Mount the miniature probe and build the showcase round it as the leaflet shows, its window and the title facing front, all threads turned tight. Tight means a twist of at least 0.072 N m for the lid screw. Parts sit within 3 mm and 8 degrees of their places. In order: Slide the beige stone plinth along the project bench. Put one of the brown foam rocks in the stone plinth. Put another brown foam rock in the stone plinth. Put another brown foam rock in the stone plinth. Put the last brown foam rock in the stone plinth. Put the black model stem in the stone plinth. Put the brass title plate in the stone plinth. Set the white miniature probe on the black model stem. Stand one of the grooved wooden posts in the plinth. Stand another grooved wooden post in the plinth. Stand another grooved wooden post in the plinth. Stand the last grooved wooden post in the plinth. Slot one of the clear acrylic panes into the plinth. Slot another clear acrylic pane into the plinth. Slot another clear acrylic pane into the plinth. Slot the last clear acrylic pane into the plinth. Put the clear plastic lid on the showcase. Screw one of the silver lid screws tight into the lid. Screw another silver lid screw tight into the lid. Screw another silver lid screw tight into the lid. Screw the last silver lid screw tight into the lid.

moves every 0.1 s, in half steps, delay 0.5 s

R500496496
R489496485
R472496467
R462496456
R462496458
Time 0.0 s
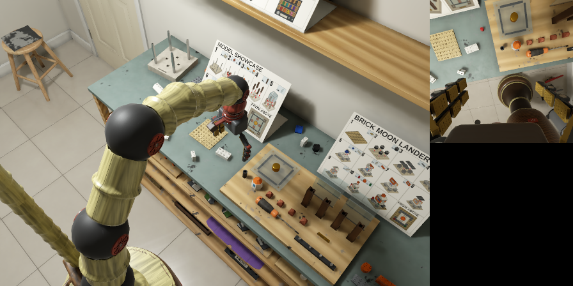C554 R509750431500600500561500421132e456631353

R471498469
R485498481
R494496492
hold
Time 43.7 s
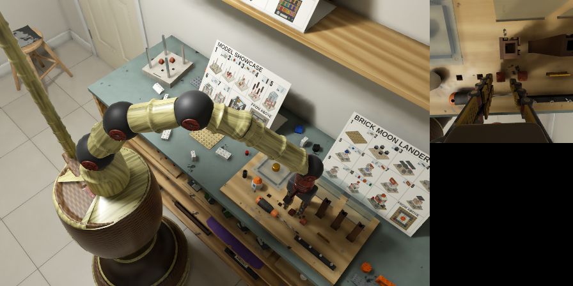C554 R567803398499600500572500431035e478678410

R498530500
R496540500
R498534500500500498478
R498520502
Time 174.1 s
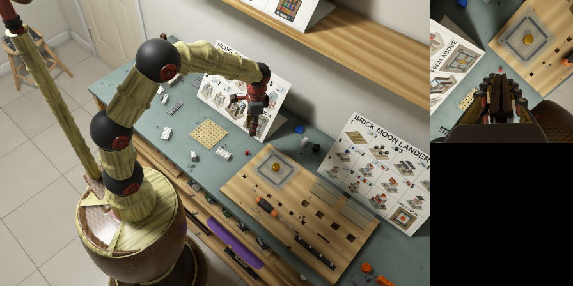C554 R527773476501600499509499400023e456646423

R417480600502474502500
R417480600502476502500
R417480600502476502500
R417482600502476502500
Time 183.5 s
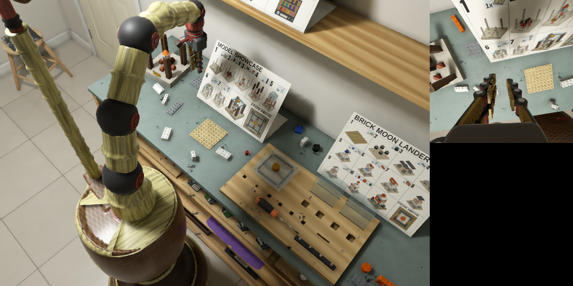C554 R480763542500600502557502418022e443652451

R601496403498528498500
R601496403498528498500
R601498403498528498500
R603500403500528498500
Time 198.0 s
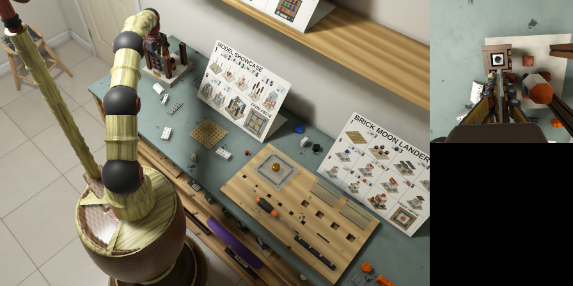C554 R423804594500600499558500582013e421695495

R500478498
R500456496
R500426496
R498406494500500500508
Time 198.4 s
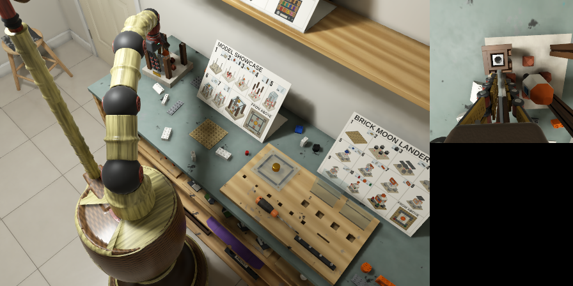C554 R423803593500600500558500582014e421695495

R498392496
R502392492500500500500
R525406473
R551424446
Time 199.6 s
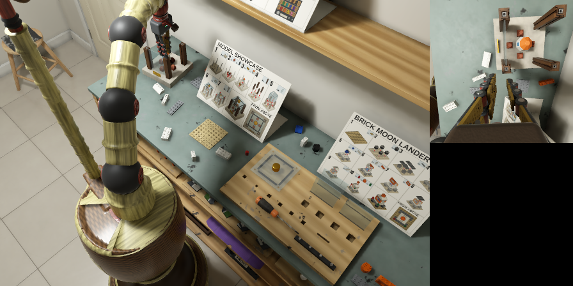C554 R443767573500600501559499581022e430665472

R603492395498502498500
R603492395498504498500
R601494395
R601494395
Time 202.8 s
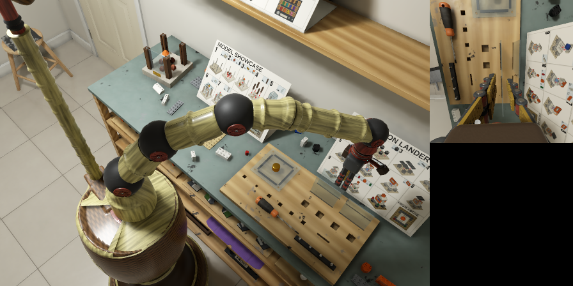C554 R612771401499600501568500573022e509678398

R498508500
hold
hold
hold
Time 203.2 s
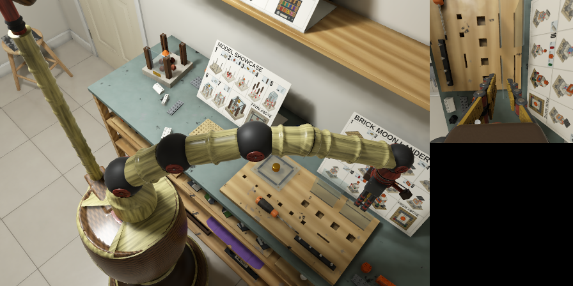C554 R623781390499600501569500573022e519692393

hold
hold
R494496502
R492496506
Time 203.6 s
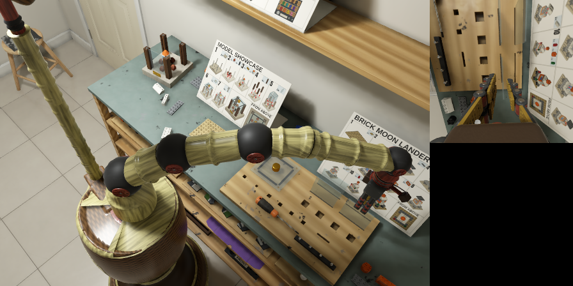C554 R623782390500600500569500573022e519692393

hold
hold
R496494500
hold
R496498500
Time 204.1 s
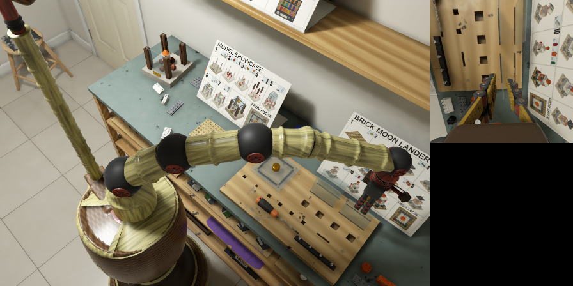C554 R623782390500600500569500573022e519692393

R498514498
R500534496
R500560496500500502500
R498574500
R496582500
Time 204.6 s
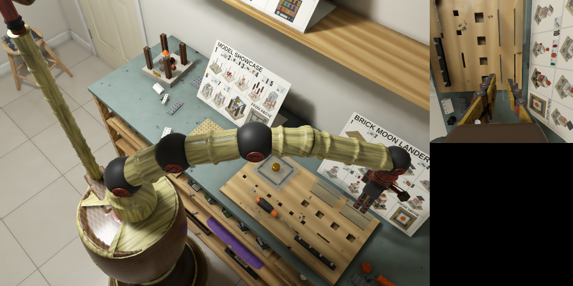C554 R623782390501600500569500573022e519692393

R496576502
R494562500
R496546500500500498478
R498524500
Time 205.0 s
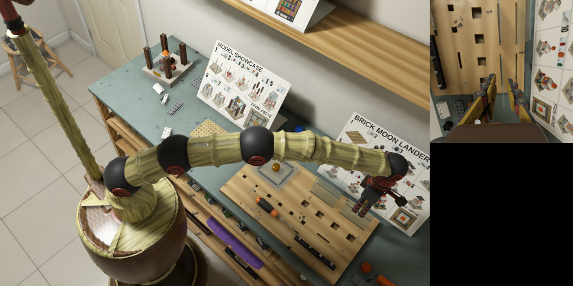C554 R624794390499600500569501573022e521698393

hold
R496496502
hold
R496496500
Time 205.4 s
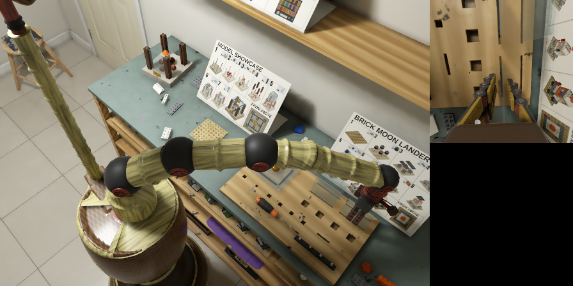C554 R624808390499600500569500573022e524704393

hold
hold
hold
R496474500
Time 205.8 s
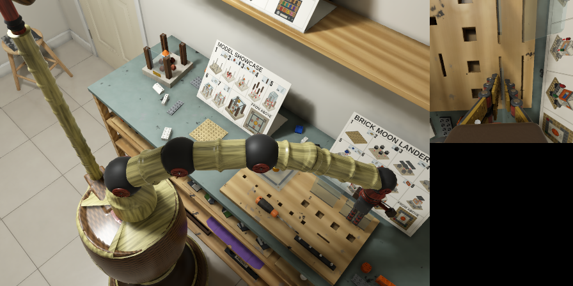C554 R623810390500600500569500573002e524705393

R494450502
R478424503500496500500
R454418506500490500500
R427424521500486500500
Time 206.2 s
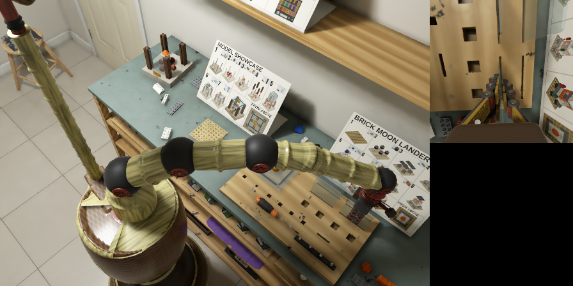C554 R624810390500600500569500573002e524705393

R408438536500484500500
R396454551498482502500
R391462561500482502500
R391470569500480504500
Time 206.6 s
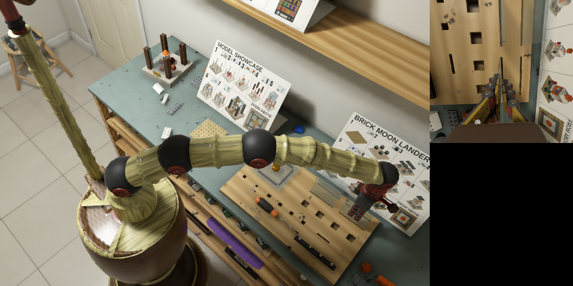C554 R620798390500600500566500575002e519693393

R390474575500480504500
R392476579500478502500
R394478581500478502500
R396480583502478502500
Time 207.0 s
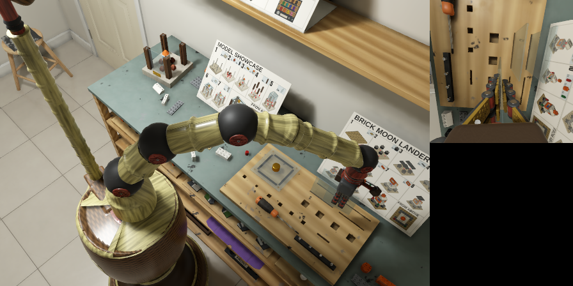C554 R599788400501600500557500582002e503673398

R398482585502478502500
R398484587500476502500
R400484589500476502500
R402486592502476502500
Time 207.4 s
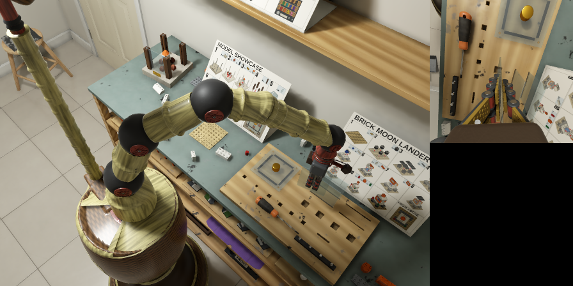C554 R578783416501600499544500590002e487659405

R404486592502476502500
R406486592502474502500
R408486594500474502500
R407486596500474502500
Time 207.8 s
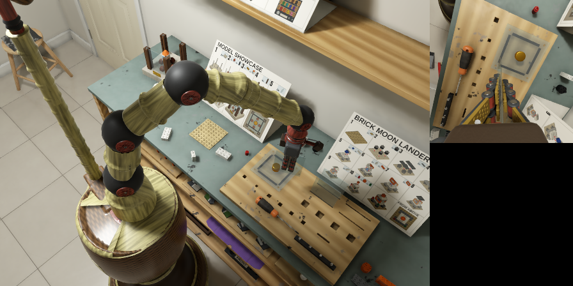C554 R557780434501600499528501596002e472651411

R409488596502474502500
R409488596502474504500
R411488598502474504500
R413488600502474502500
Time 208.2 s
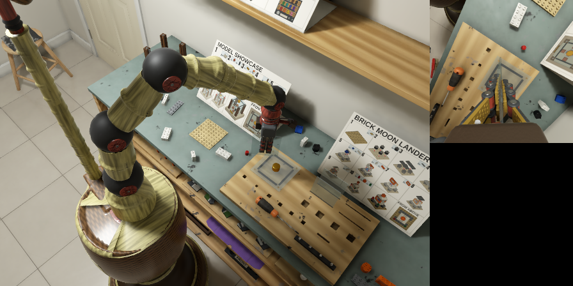C554 R538778453502600499511501599002e460647416

R413488600502474502500
R413488600502474502500
R415488600502474502500
R417488600502476502500
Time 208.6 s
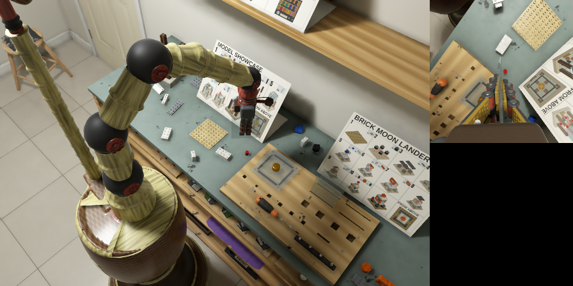C554 R519776473501600499492501600002e451645421

R419486602502476502500
R421486604502474502500
R421488606502474502500
R423488607502476502500
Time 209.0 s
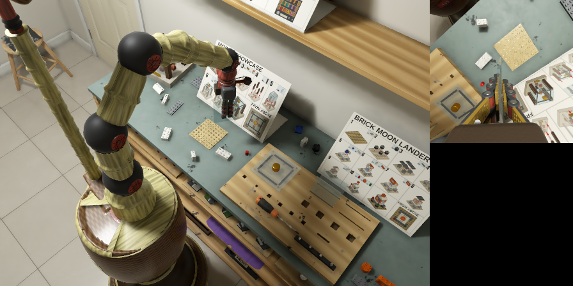C554 R501774494501600499474502596002e446645428

R425488607504476502500
R425486609504476502500
R427486609502476502500
R429484611502478500500
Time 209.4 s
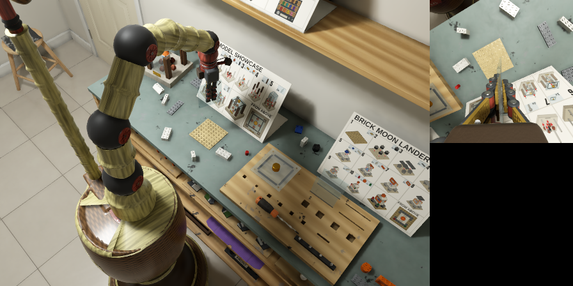C554 R485772516501600499457502590002e442647438

R431486613502478500500
R433486613502478500500
R437486613502480502500
R441484615504480502500
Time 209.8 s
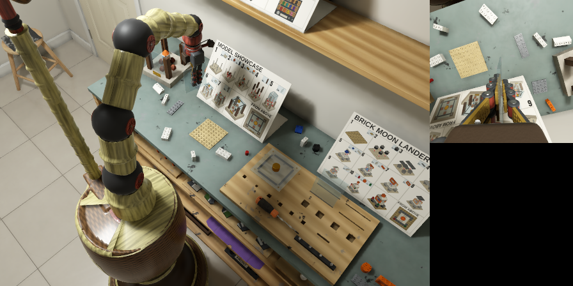C554 R470770539501600499442501582002e438652451

R446484618504480502500
R453484614502482500500
R461486610502484500500
R474492595502488500500
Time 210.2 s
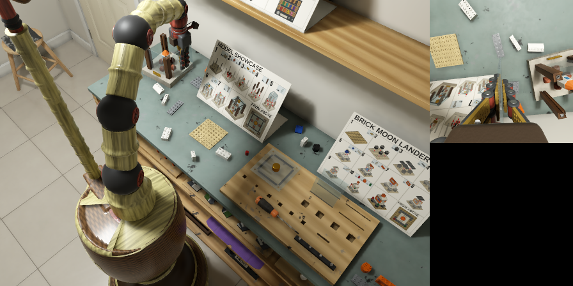C554 R456768563501600499430502572002e434661466

R487502573504490500500
R498508540504494500500
R501508514
R502504498
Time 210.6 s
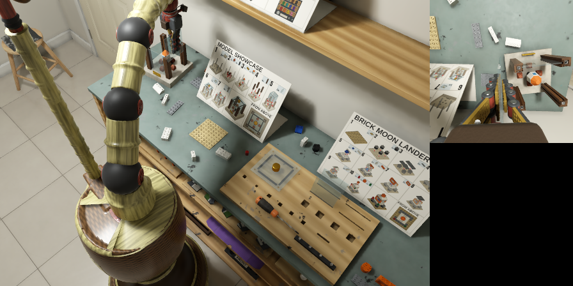C554 R446765587501600499422501562002e431676484

hold
hold
hold
hold
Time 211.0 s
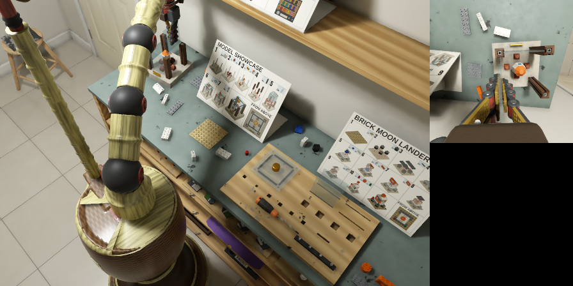C554 R444767598501600500419501558002e431688492

hold
R500494492
R502496490
hold
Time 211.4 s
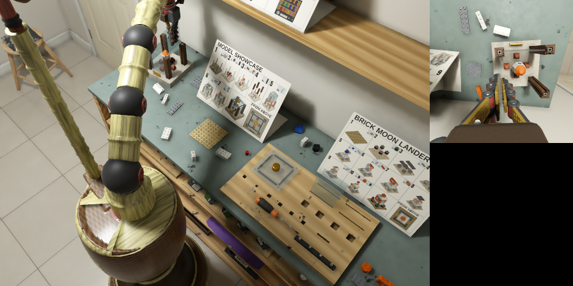C554 R444767598501600500419500558002e431688493

hold
hold
R500504496
R500512496500498502500
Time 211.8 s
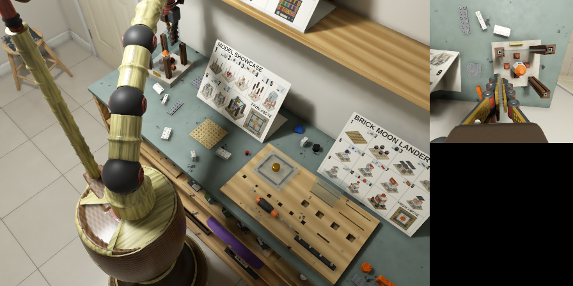C554 R445767598501600500419500558002e431687492

R500516496
R500514498502500500500
hold
hold
hold
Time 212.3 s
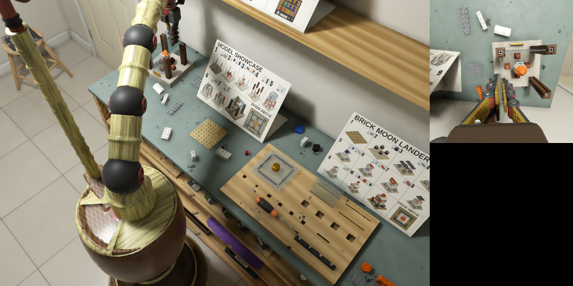C554 R445768597501600500419500558002e432688492

hold
R500524496
R500552496
R500578496
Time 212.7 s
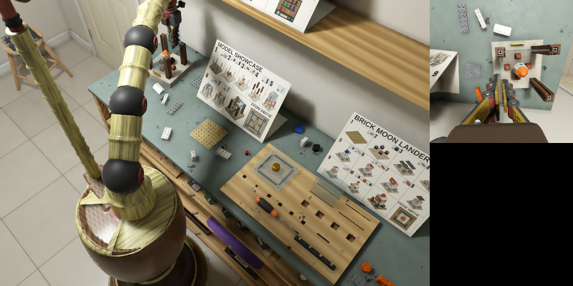C554 R445772598500600501418500558002e432688492

R500584496
R498590496
R498584496
R500568494
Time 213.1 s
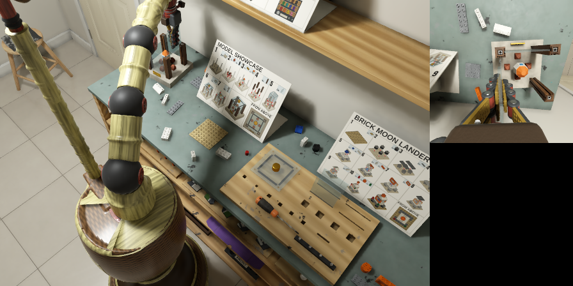C554 R445775598500600501418500558002e432690493

R500550496
R500524496
hold
hold
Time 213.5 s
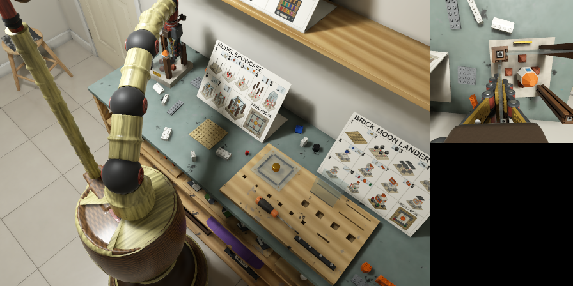C554 R445793598500600500418500558002e432697496

R500500496500500500510
R500500496500500500508
hold
hold
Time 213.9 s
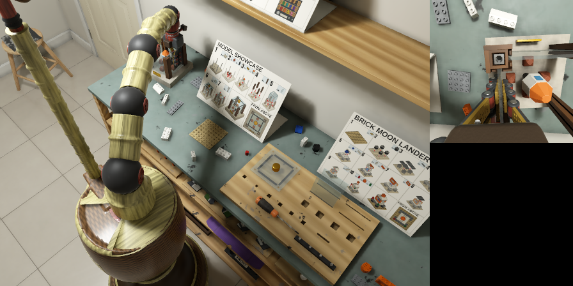C554 R445802598500600501418500558002e432700497

hold
R498492496
hold
hold
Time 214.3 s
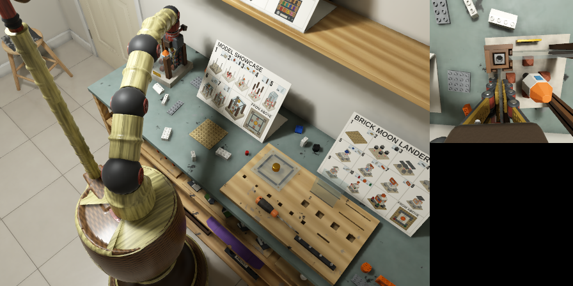C554 R445803598500600501418500558005e432700497

hold
R500462496
R500422496
R500370496
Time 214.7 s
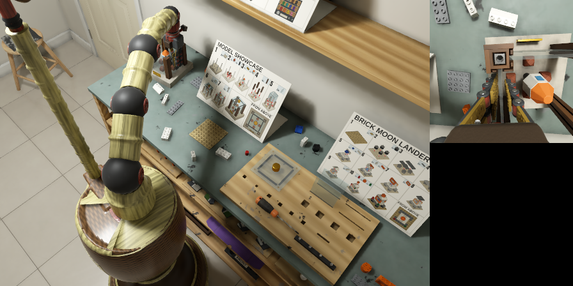C554 R445803598500600501418500558014e432700497

R496348492
R487352485500502500500
R477386475498506500500
R475450473498506500500
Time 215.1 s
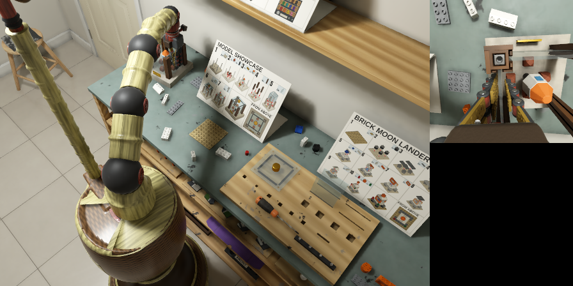C554 R445799598500600501418500558014e432696496

R481502479498506500500
R502522500
R523506521500504500500
R527494523
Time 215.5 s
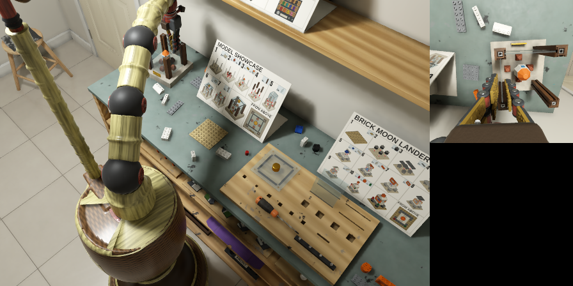C554 R443771596500600501419499559014e430684490

R516492511
hold
R500492494
hold
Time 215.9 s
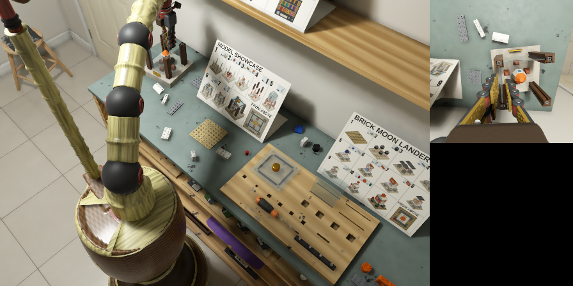C554 R442770595500600500421500562014e430685491

hold
hold
hold
B500503500
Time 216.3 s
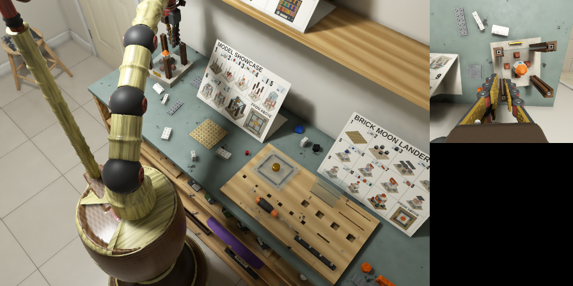C554 R445769598500600500422500562014e431687492

B498511500
B496522500
B495532500
B494539501
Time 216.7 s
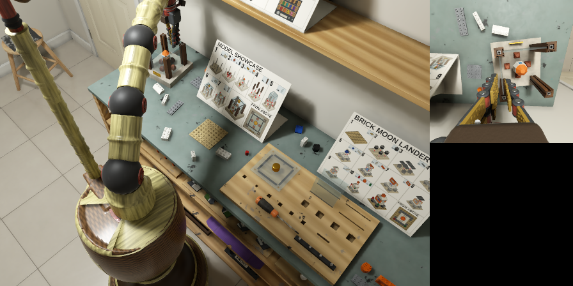C554 R445769598500600500422500562014e432687492

B494542501
B494540500
B494535500
B495527500
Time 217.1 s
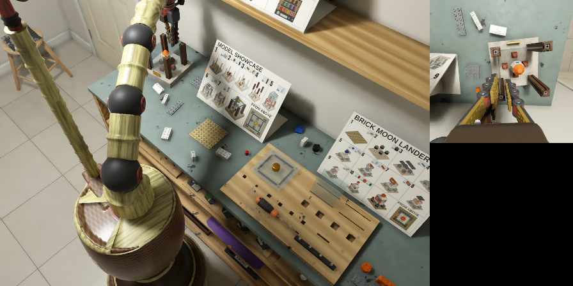C554 R441769601500600501422500562014e425688498

B498516501
hold
hold
hold
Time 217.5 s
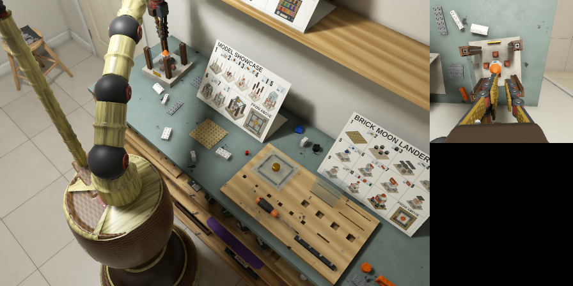C554 R428769614501600500422500562014e414687509

hold
hold
hold
hold
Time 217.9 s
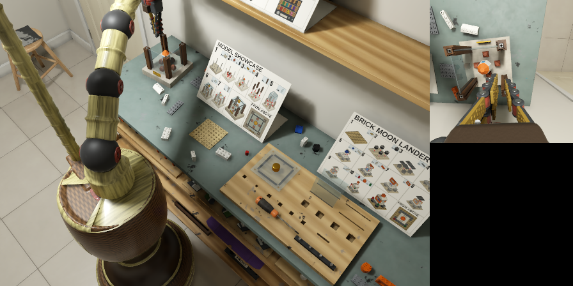C554 R424769617500600500422500562014e411687512

hold
R522488467500504500508
R545482440500510500500
R570476413502514500500
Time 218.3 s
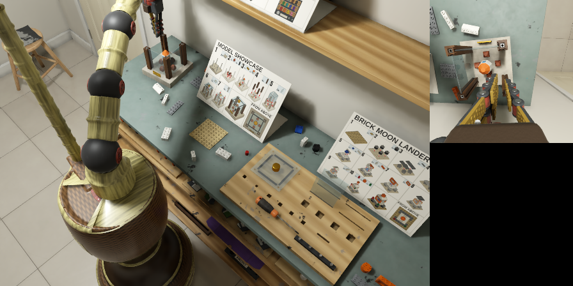C554 R423769618500600500422500562014e410687512

R583478400500518500500
R589484394500520500500
R589488398500520500500
R589490398498522500500
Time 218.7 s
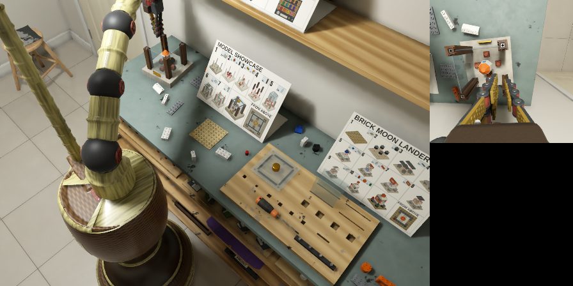C554 R426769614501600500423500564014e412681507

R591490398498522500500
R593492396498522500500
R593492396498524500500
R593492396498526500500
